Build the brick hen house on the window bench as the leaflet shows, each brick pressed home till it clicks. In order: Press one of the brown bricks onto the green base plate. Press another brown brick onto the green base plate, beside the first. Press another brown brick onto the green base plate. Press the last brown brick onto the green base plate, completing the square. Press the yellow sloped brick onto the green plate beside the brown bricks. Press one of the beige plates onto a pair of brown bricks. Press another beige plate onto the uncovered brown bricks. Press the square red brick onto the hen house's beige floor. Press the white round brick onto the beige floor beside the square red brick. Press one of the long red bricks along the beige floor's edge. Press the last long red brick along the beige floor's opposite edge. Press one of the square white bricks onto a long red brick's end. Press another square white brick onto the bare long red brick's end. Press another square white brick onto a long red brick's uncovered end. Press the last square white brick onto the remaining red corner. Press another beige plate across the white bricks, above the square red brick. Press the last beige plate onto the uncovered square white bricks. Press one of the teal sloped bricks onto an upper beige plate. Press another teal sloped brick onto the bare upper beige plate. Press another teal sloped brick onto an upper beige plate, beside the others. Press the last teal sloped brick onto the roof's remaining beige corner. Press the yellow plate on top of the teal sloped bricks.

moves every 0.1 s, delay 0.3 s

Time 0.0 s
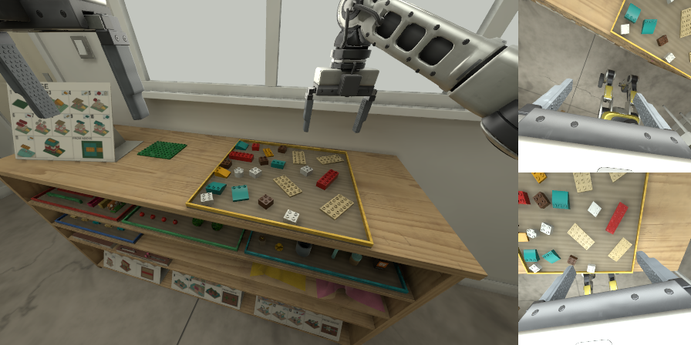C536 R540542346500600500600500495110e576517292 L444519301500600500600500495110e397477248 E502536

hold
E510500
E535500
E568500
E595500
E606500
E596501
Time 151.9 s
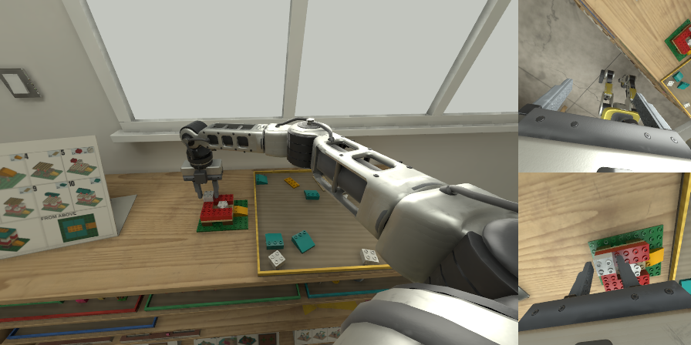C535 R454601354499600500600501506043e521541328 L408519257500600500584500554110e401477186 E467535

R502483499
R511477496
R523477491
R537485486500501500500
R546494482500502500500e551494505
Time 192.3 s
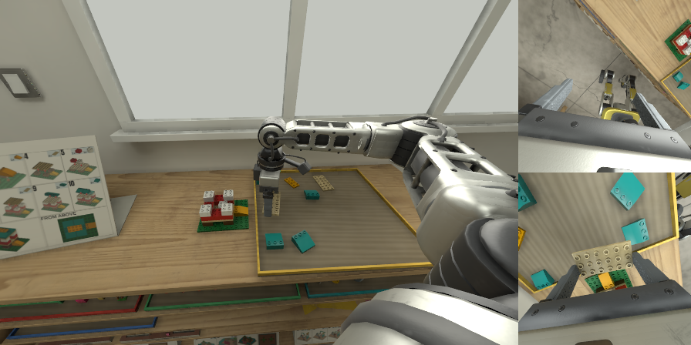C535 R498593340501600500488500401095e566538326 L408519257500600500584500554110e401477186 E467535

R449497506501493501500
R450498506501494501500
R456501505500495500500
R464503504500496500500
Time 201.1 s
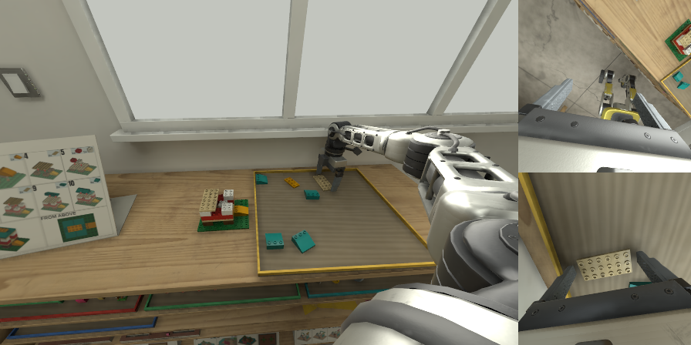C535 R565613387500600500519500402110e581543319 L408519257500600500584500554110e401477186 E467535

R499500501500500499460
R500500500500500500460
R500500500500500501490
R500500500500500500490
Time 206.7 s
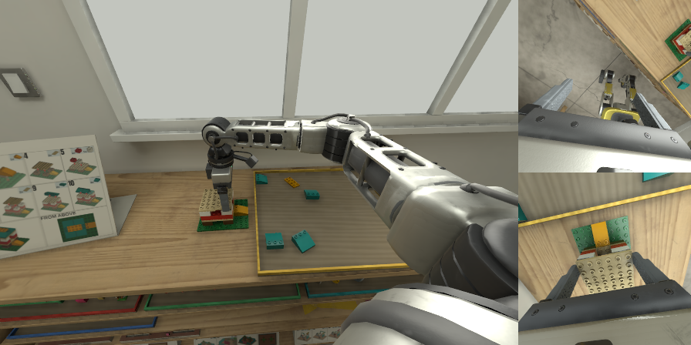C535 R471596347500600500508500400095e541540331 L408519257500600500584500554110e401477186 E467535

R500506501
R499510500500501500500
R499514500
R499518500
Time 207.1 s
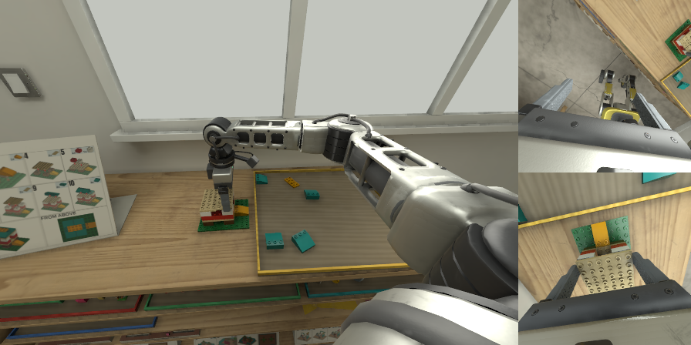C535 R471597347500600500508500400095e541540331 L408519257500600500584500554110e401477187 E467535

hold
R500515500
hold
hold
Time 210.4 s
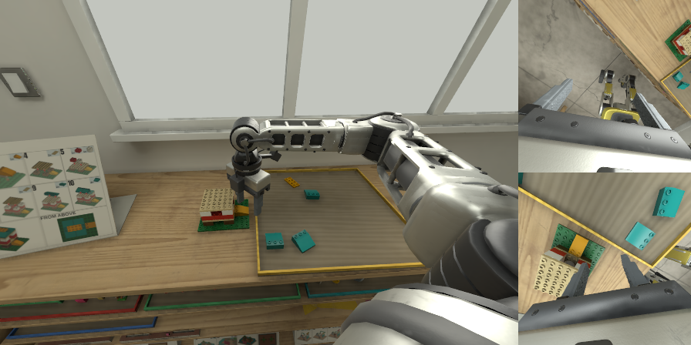C535 R491593331500600501580501440058e564537327 L408518257500600500584500554110e401477187 E467535

R522510482499473500500
R520511484499478500500
R515512489500483500500
R510512492500488499500
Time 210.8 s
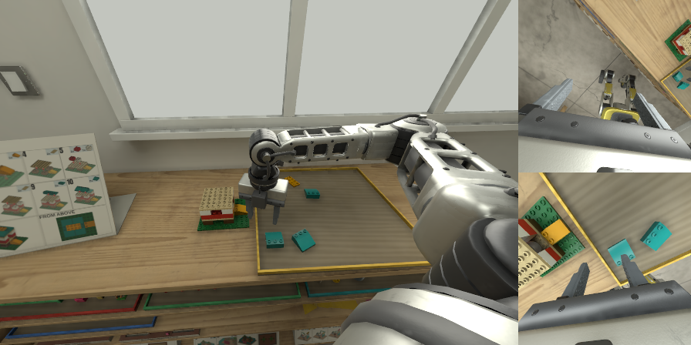C535 R501597323500600500598500482058e574538323 L408518257500600500584500554110e402477187 E467535

R504507496
R501502499500499500500
hold
hold
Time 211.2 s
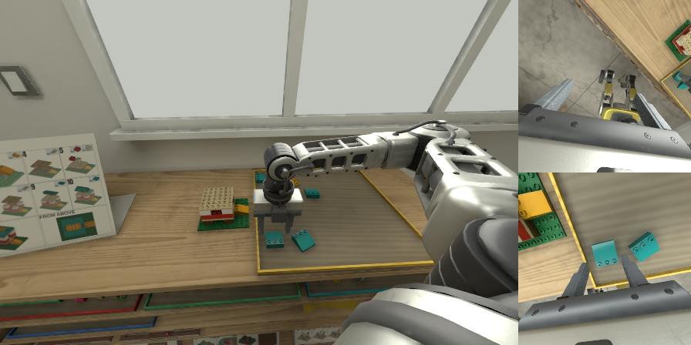C535 R507602318500600500600500506058e578540320 L408518257500600500584500554110e401477187 E467535

hold
R500507500
R500514500
R500517500
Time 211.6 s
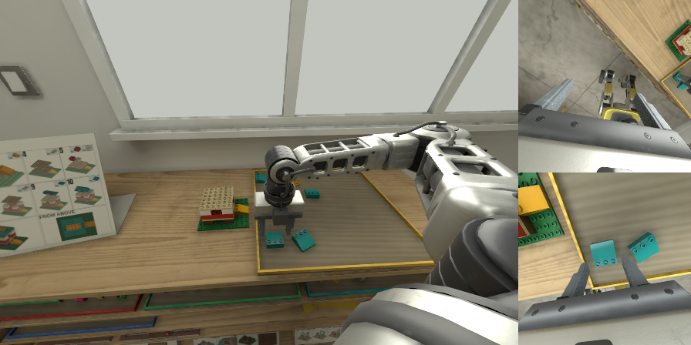C535 R507602318500600500600500506058e578540320 L408518257500600500584500554110e401477187 E467535

R500516501
R500513500
R500509500
R500505500
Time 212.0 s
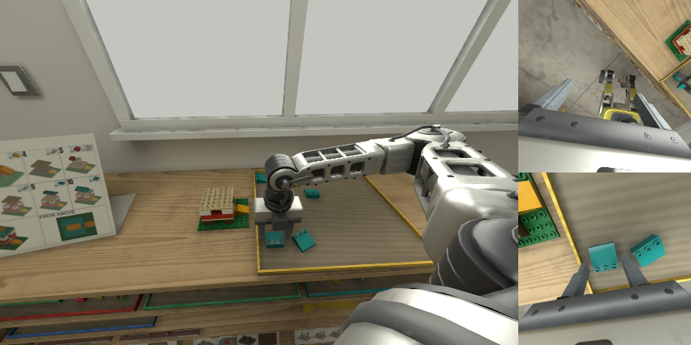C535 R507609319500600500600500505058e578542320 L408518257500600500584500554110e402477187 E467535

hold
hold
R500499500500501500460
R500499500500501500460
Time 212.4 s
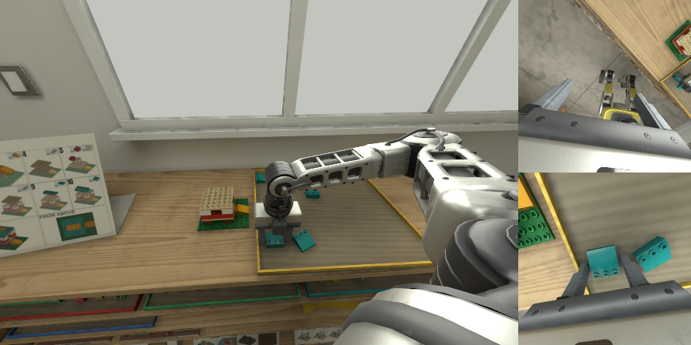C535 R507611319500600500600500506058e578543320 L408518257500600500584500554110e401477187 E467535

R500500500500500500460
R500500500500500500490
R500500500500500500490
R500500500500500500490
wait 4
R500492500
R498483501
R492475505
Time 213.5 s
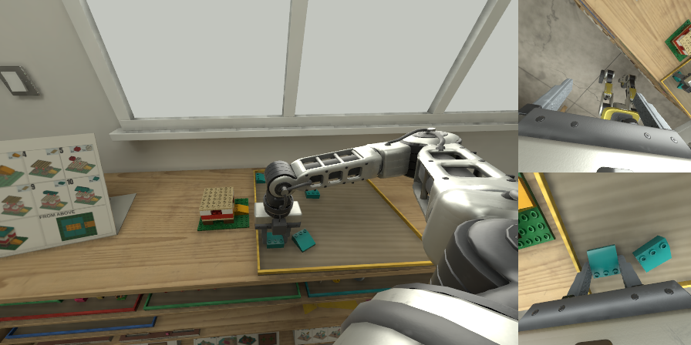C535 R507611319500600500600500505047e578543320 L408518257500600500584500554110e401477187 E467535

R484473510
R472476518
R462482524500499500500
R458483526e457492516
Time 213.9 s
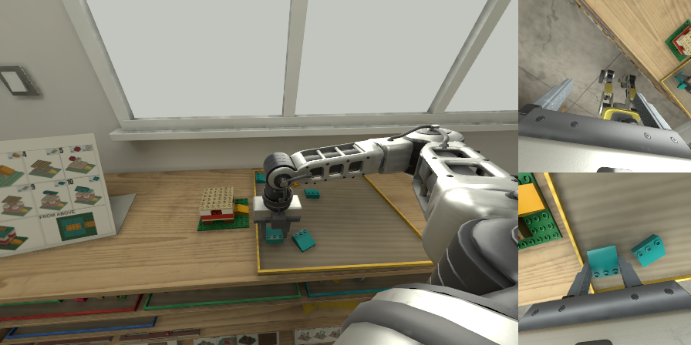C535 R504603320500600500600500505047e575540322 L408518257500600500584500554110e401477187 E467535

R457481527
R458480527
R459482526500499500500
R458487526
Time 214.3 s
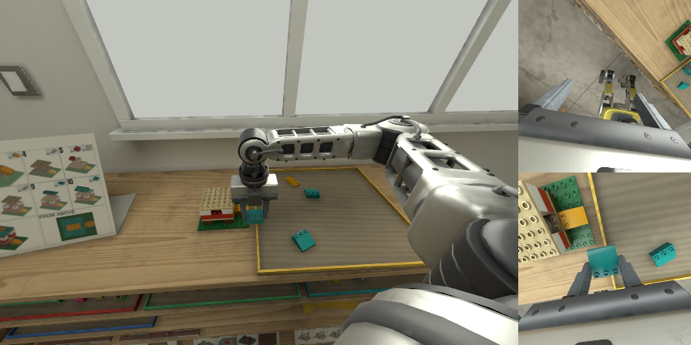C535 R488594331500600500600500506047e558536329 L408517257500600500584500554110e402477187 E467535

R458493526
R462499524501499501500
R469503520
R479506514
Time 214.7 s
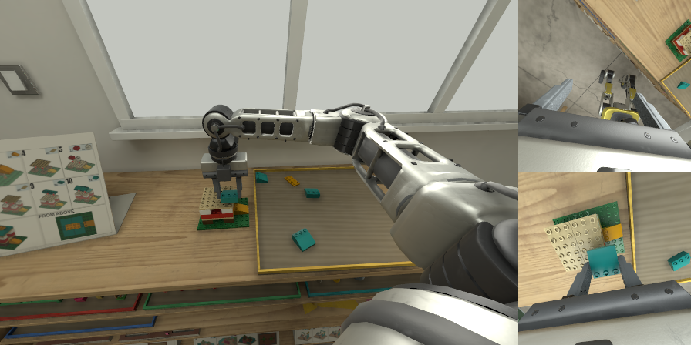C535 R470587342501600499600499506047e538534331 L408517257500600500584500554110e402477187 E467535

R489508508
R495507505
R498504503
hold
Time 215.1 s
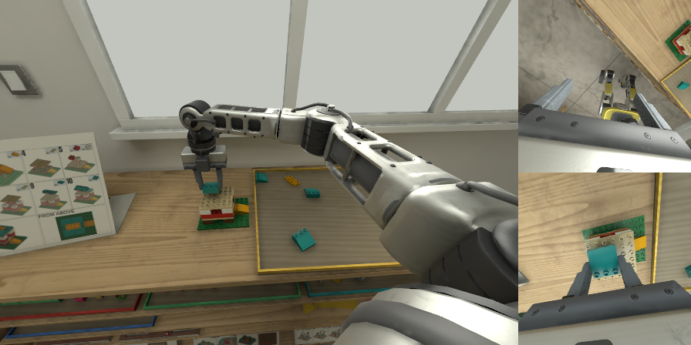C535 R458588350500600500600500507047e527535329 L408517257500600500584500554110e402477187 E467535

hold
R500500500
hold
hold
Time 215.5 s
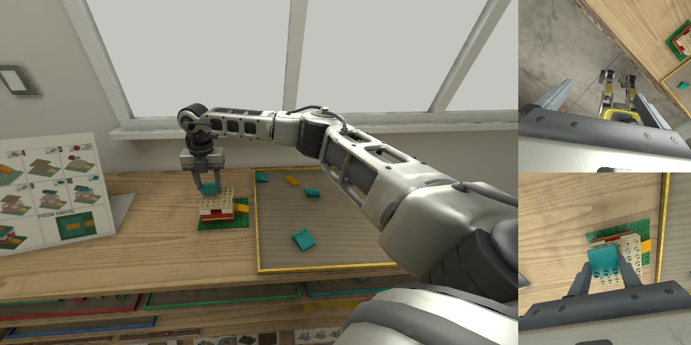C535 R457589351500600500600500507047e526536329 L408517257500600500584500554110e402477187 E467535

R499503500e499497500 Le498494499
R499506500
R499506500
R500506500
R499502501
hold
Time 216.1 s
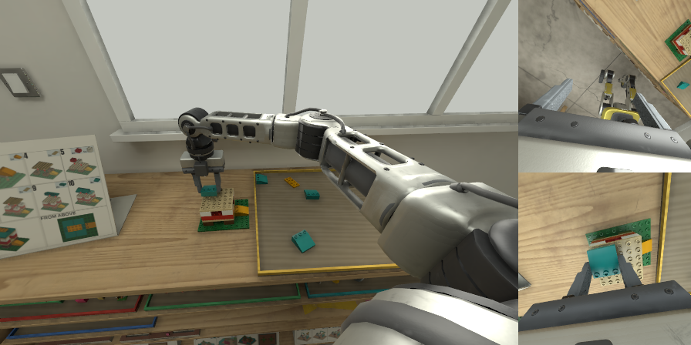C535 R457593351500600500600500507047e526537329 L408519257500600500584500554110e401477186 E467535

R499501499
R499501498
R501501498
R503501499
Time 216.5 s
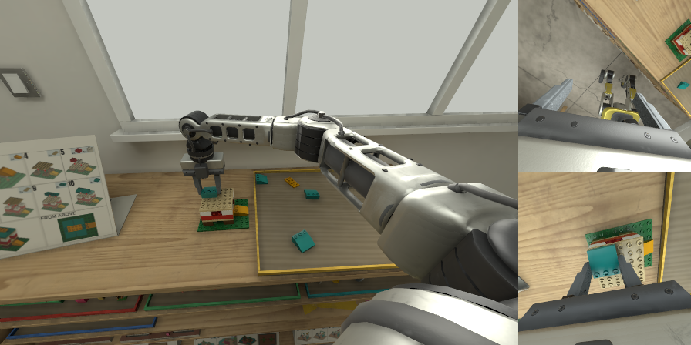C535 R457594351500600500600500507047e525538329 L408519257500600500584500554110e401477186 E467535

R503501501
R501501503
R499501502
R498502501
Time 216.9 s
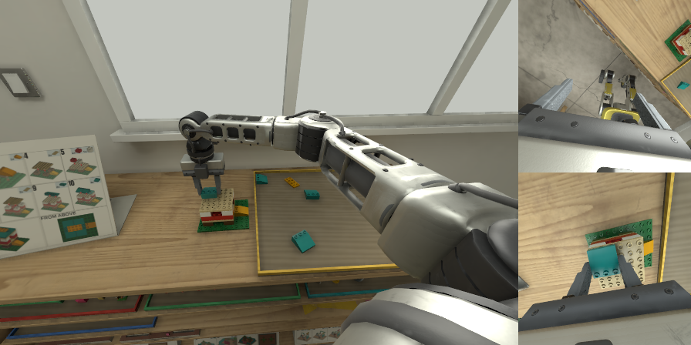C535 R457594350500600500600500507047e526538329 L408519257500600500584500554110e401477186 E467535

R498506500
R499511499
R499516499
R500519499
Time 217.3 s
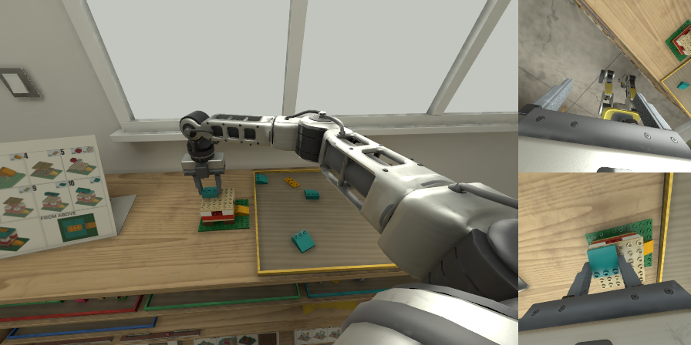C535 R457594351500600500600500507047e525538329 L408519257500600500584500554110e401477187 E467535

R500517499
R500517499
hold
hold
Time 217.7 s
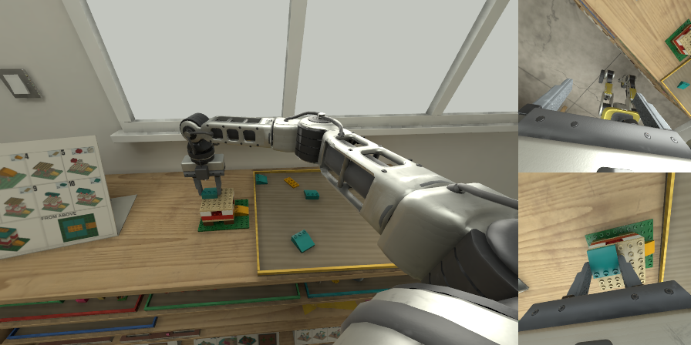C535 R457595352499600501600501507047e525538330 L408519257500600500584500554110e401477187 E467535

R499509499
R499503499
R499499499
R499497499
R500496499
hold
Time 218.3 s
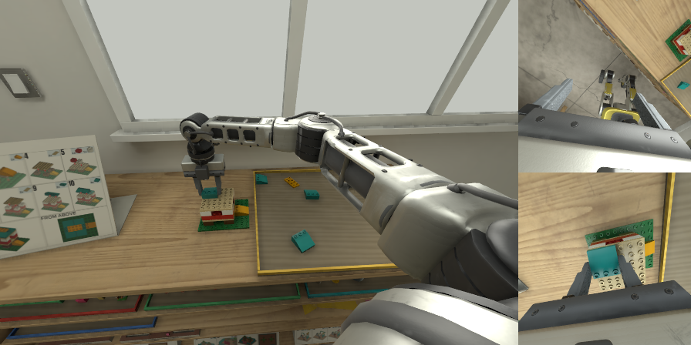C535 R457595351500600501600500507047e526538329 L408519257500600500584500554110e401477186 E467535

hold
hold
R500501500
R500503500500500499514
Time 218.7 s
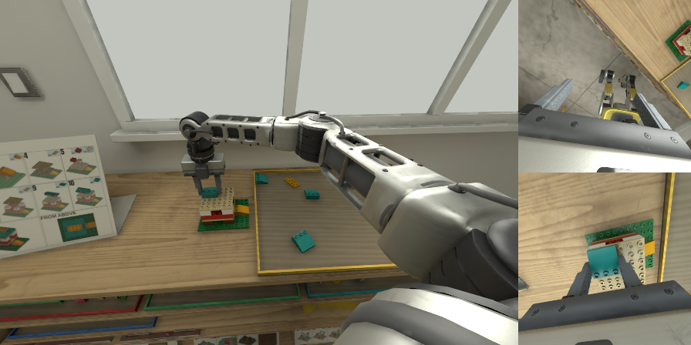C535 R457594351500600500600500507047e526538329 L408519257500600500584500554110e401477186 E467535

R500502500500500499512
hold
hold
hold
hold
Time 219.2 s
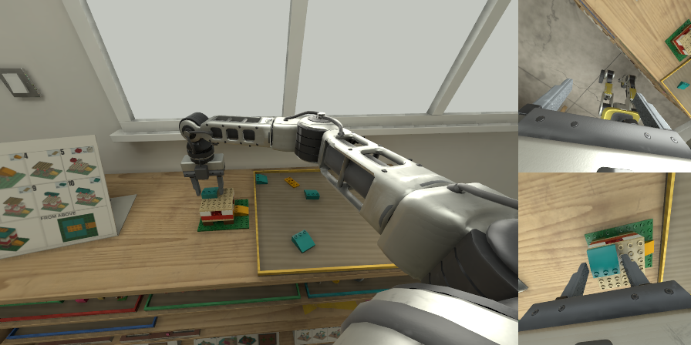C535 R457595351500600500600500507059e525538329 L408519257500600500584500554110e401477186 E467535

R500492500
R502483499
R512477495500498500500
R523477491500497500500
R536485486500495500500
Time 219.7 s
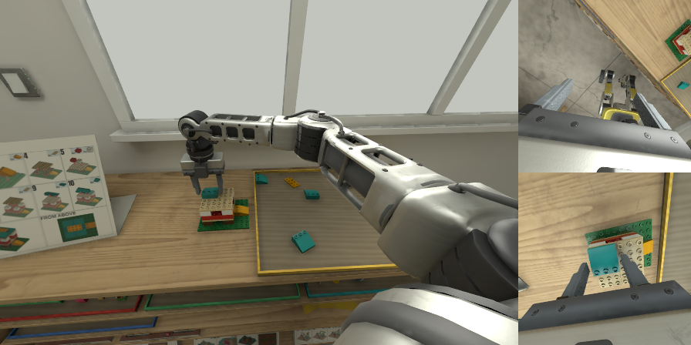C535 R457591351500600500600500507059e526536329 L408519257500600500584500554110e401477186 E467535

R545496481500493500500
R550505480500492500500
R550511480499491500500
R549515480499489499500
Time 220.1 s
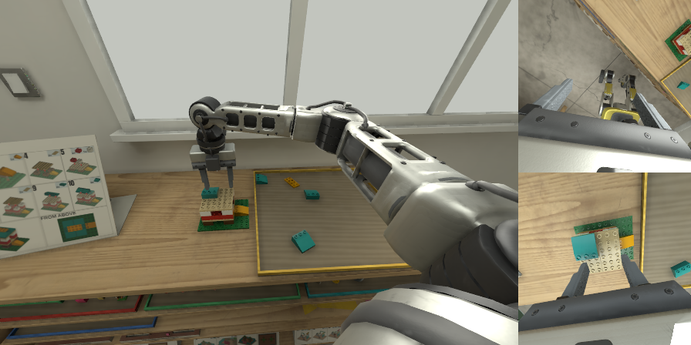C535 R471585345500600501599500515059e542534331 L408519257500600500584500554110e401477186 E467535

R548518480499489499500
R548519480499490499500
R549519480499490500500
R548516480500490500500
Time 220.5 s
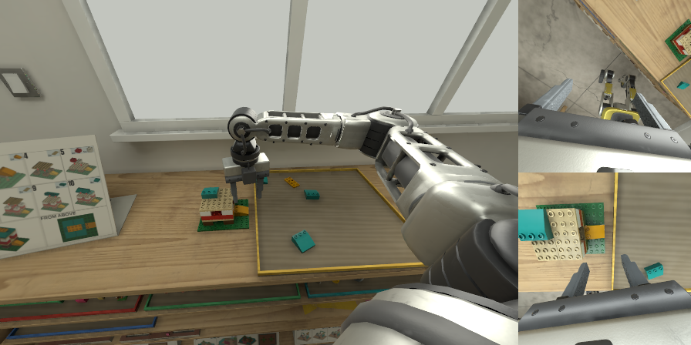C535 R493590336500600501595500530059e564537327 L408519257500600500584500554110e401477186 E467535

R547514481500491499500
R542513482499493499500
R534512486499494500500
R524512490500496500500
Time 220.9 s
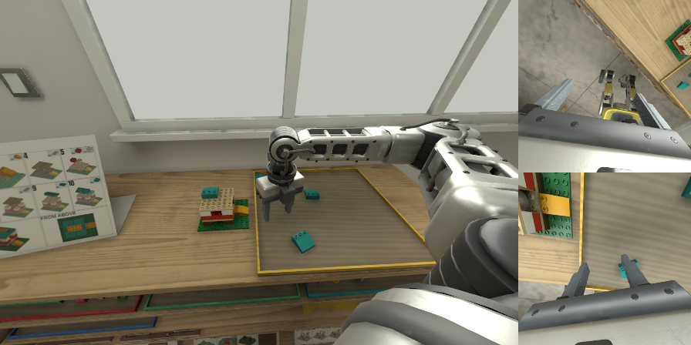C535 R514597327500600501590500543059e585538316 L408519257500600500584500554110e401477186 E467535

R514511494500498499500
R506507497
R502503500
hold
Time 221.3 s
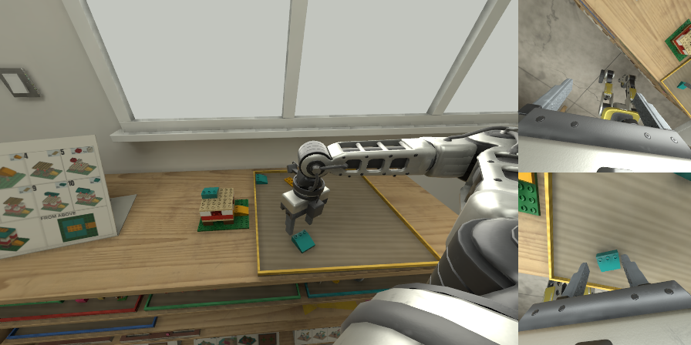C535 R525603322500600500587500549059e595538307 L408519257500600500584500554110e401477186 E467535

R500500500
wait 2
R500507500
R501514500500501501500
R501514500
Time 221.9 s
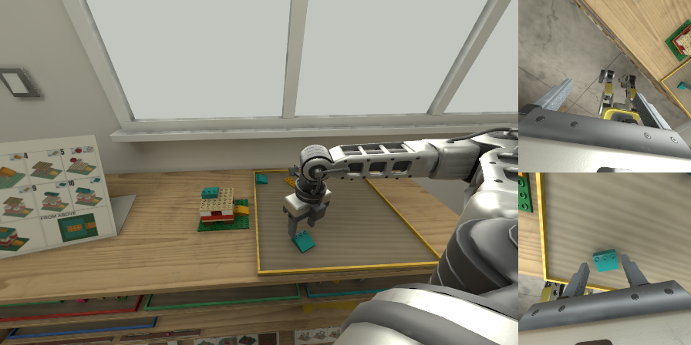C535 R525603322501600500587500549059e595538307 L408519257500600500584500554110e401477186 E467535

R501509500
R500505500
hold
hold
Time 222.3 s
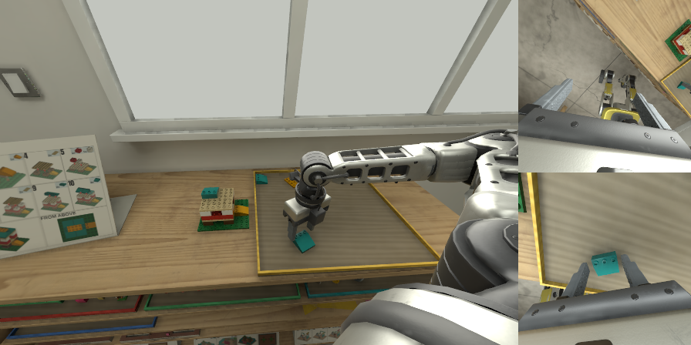C535 R525608322500600500588500548059e595539307 L408519257500600500584500554110e401477186 E467535

R500499500500500500460
R500499500500500500460
R500500500500500500460
R500500500500500500490
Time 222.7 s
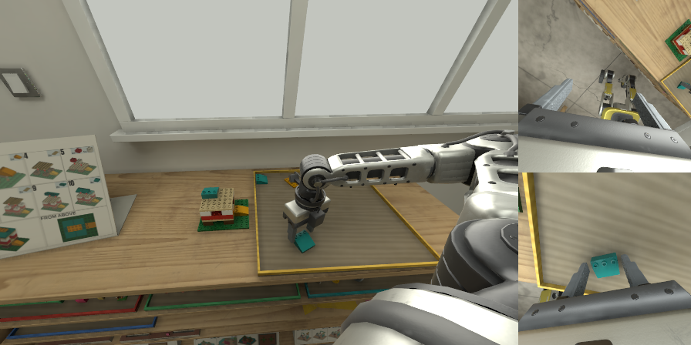C535 R526609322500600500588500548059e595539307 L408519257500600500584500554110e401477186 E467535

R500500500500500500490
R500500500500500500490
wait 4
R500492501
R499483501500501500500
R495478502500506500500
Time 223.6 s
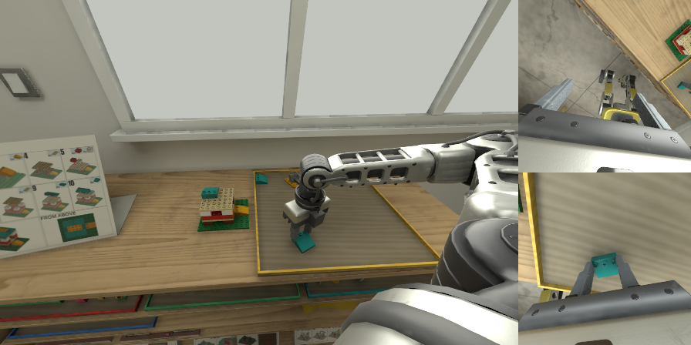C535 R525609322500600500588500548040e595539307 L408519257500600500584500554110e401477186 E467535

R490477504500512500500
R485481507500520500500
R482486509500527500500e483498516
R481490510500530500500e482497516
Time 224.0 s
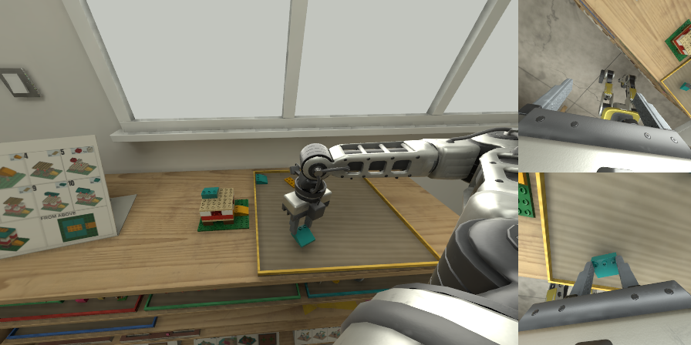C535 R523600323499600500592500540040e594538308 L408519257500600500584500554110e401477186 E467535

R481492509500530500500e482498515
R482494508500530500500e484499513
R483494508500530500500
R484494508500530501500
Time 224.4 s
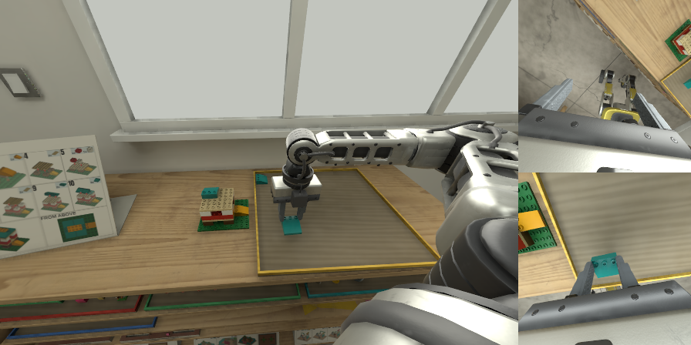C535 R515595327500600500600500498040e586537315 L408519257500600500584500554110e401477186 E467535

R484494507500530501500
R485493507500531500500
R486493507500531500500
R486493507500530500500
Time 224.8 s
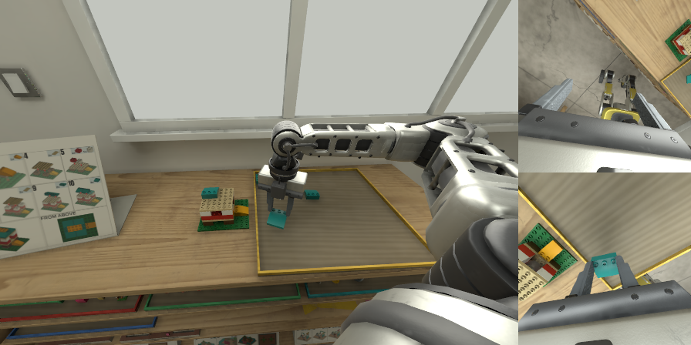C535 R508593330500600500589500454040e580537320 L408519257500600500584500554110e401477186 E467535

R486492507500530500500
R487492506500531500500
R487492506500531500500e488495506
R487491506500530500500e487494507
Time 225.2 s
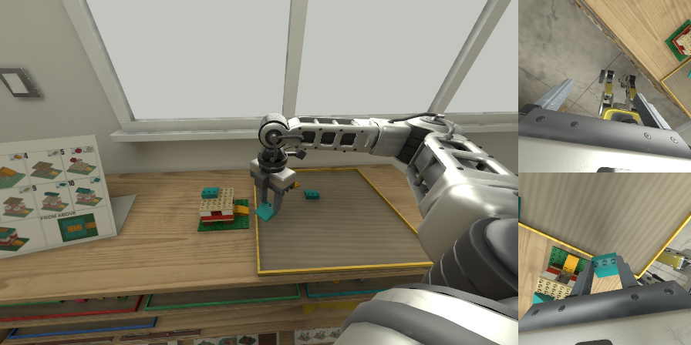C535 R502589333500600500559500419040e573537323 L408519257500600500584500554110e401477186 E467535

R487491506501530500500e487495505
R487493506501531500500e486497505
R486493507500531501500e485498505
R486494507500530501500e487497504
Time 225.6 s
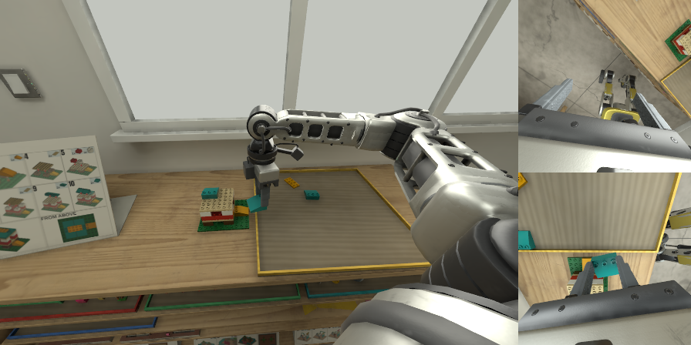C535 R496586336500600500517500401040e567535326 L408519257500600500584500554110e401477186 E467535

R486494507500530500500
R485495507500530500500
R484496507500530500500
R484497507500531500500
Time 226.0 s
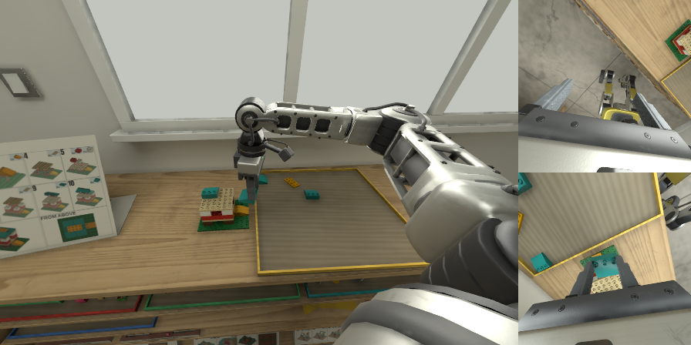C535 R490582339500600500471500404040e561533328 L408519257500600500584500554110e401477186 E467535

R484497508500531500500
R483498509501530500500
R482499509501530500500
R481501509500530500500
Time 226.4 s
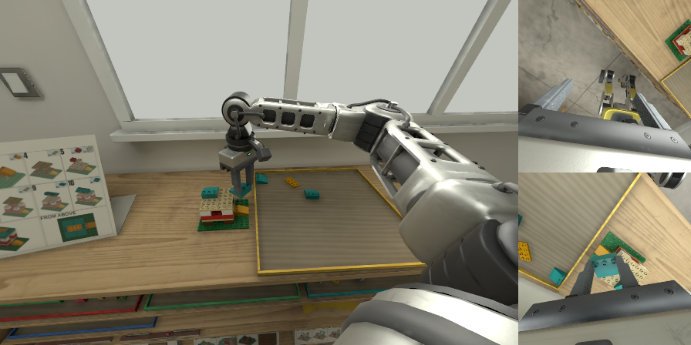C535 R483581343500600500431500428040e554533329 L408519257500600500584500554110e401477186 E467535

R480502509500529501500
R482503508500526501500
R485504507500522500500
R489505505500516500500
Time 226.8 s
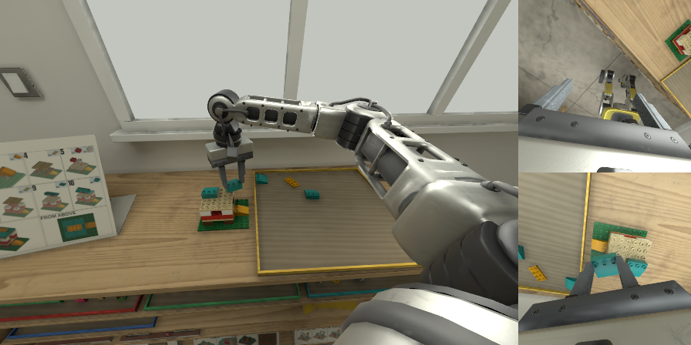C535 R475581347500600500406500465040e545533330 L408519257500600500584500554110e401477186 E467535

R494506503501511500500
R497504502501506500500
R498502501
hold
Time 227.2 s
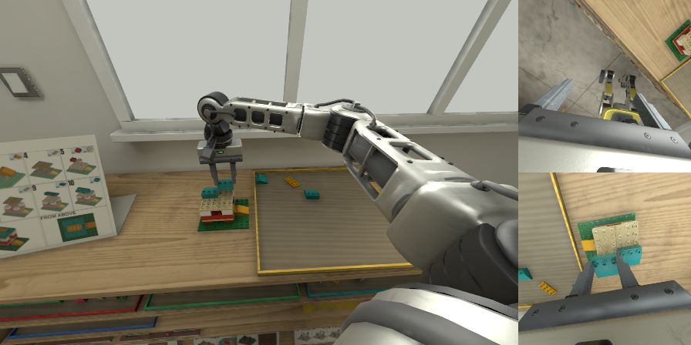C535 R470583349500600500400500491040e540533331 L408519257500600500584500554110e401477186 E467535

hold
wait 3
R500502500499501500500
R500506500
R500512500
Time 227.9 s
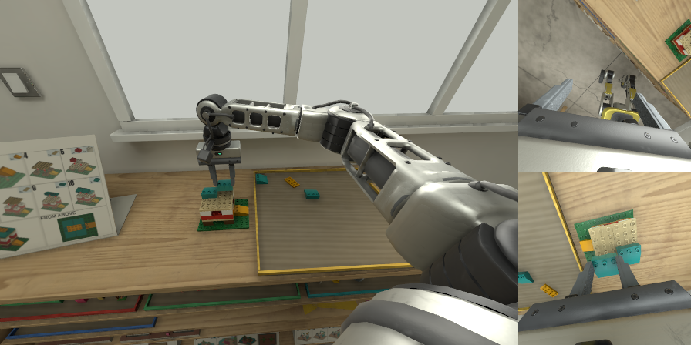C535 R470584349500600500400500492040e539534331 L408519257500600500584500554110e401477186 E467535

R500515500
R500511499
R499505500
R499502500
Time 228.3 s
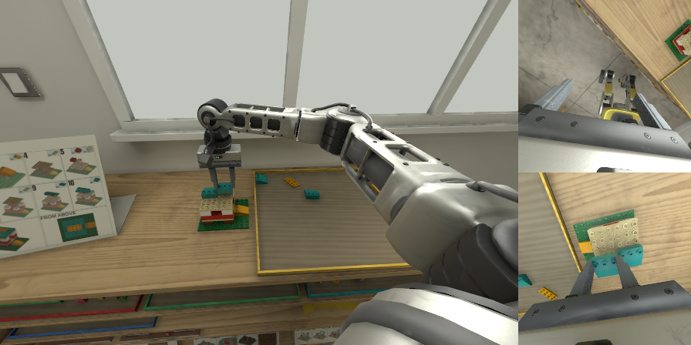C535 R470588349500600499400500493040e539536331 L408519257500600500584500554110e401477186 E467535

R499502500
R499502499
R499501499
R500501499
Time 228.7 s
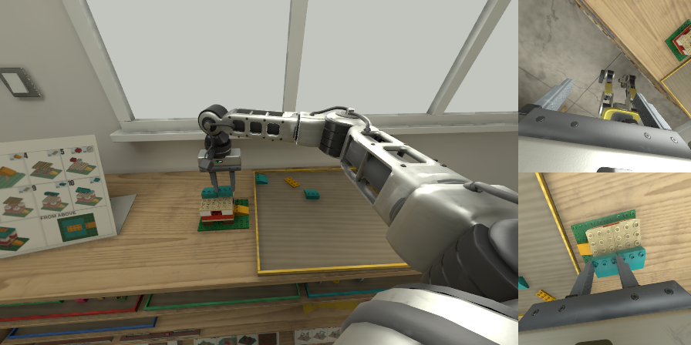C535 R469590349500600500400500493040e539536331 L408519257500600500584500554110e401477186 E467535

R502501499
R502501501
R501501503
R499502503
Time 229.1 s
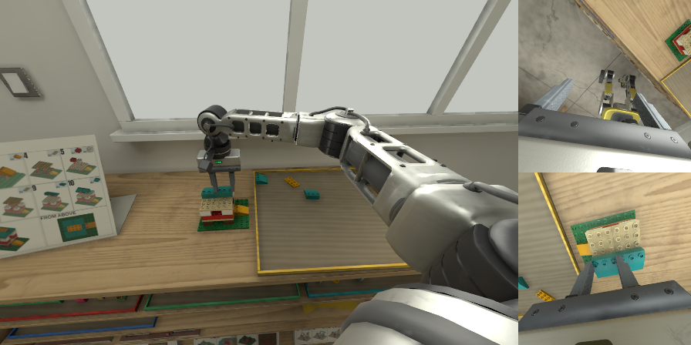C535 R469590349500600500400500493040e539536331 L408519257500600500584500554110e401477186 E467535

R497502501
R498502499
R499502498
R500504499
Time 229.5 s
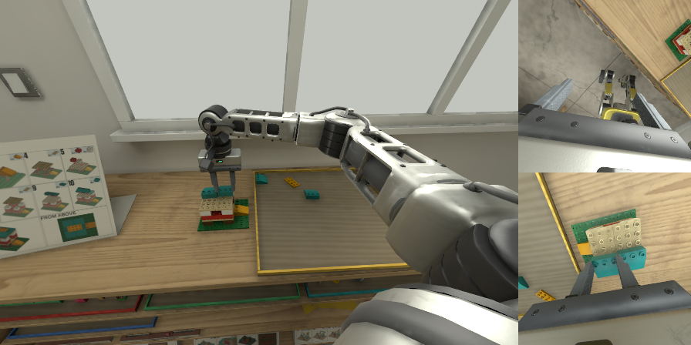C535 R469590350500600499400500493040e538537331 L408519257500600500584500554110e401477187 E467535

R501505500
hold
R501505500499500500500
hold
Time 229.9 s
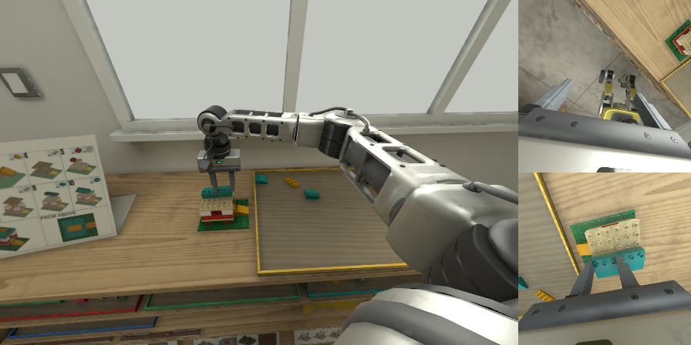C535 R469590349500600500400500493040e539537331 L408519257500600500584500554110e401477187 E467535

hold
R501502500
R501500500500500500514e500495501
R501500500500500500505e500495500
Re500498500
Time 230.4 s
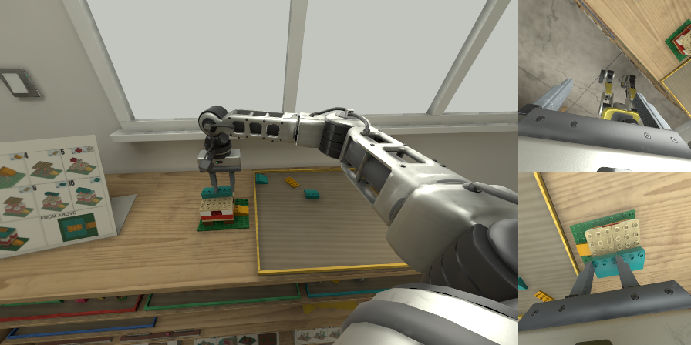C535 R469590349499600500400499493040e539537331 L408519257500600500584500554110e401477187 E467535

hold
R499499500
R499495500
R499492502
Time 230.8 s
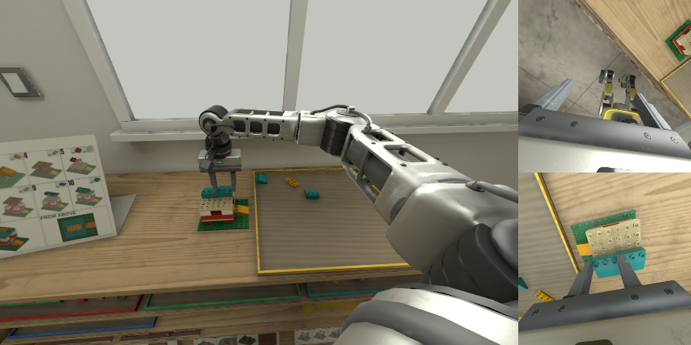C535 R469590349499600499400499493045e539536331 L408519257500600500584500554110e401477186 E467535

R499494511
R499498520500500499500
R499500516
hold
